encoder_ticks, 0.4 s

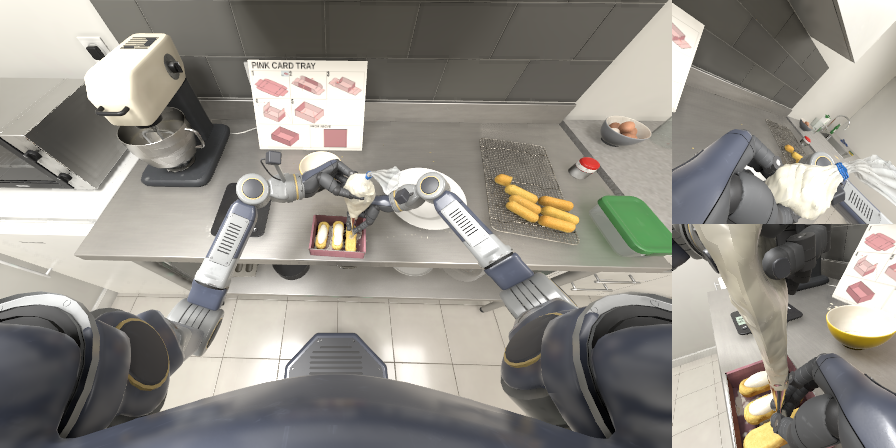R joints 50 44 -79 82 91 -67 -14, 441 -51 72, -46 46 -76, 71 71 0, 0, tips 15 39 123, 23 54 125, 6 54 125, -11 43 56, -22 42 51. L joints 34 25 -53 96 88 -57 22, 448 -60 241, -36 -91 -19, -93 37 -4, 7, tips 14 -26 125, 24 -47 125, 6 -48 126, -10 -42 60, -21 -41 55. Torso joints 693. Base. Head 0 58. Camera 103 -1 640, 53 0 -85, 0 -100 0
2612,2552,1153,2981,3079,1285,1892,0,15,39,123,23,54,125,6,54,125,-11,43,56,-22,42,51,2440,2337,1449,3144,3044,1395,2302,7,14,-26,125,24,-47,125,6,-48,126,-10,-42,60,-21,-41,55,693,0,0,2048,2048,2708

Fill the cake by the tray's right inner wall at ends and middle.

2612,2546,1152,2974,3076,1287,1884,0,16,40,124,23,53,125,6,53,125,-10,41,60,-21,41,53,2439,2332,1449,3137,3045,1395,2290,0,16,-34,124,23,-44,124,6,-43,124,-10,-42,59,-21,-41,55,693,0,0,2048,2048,2708
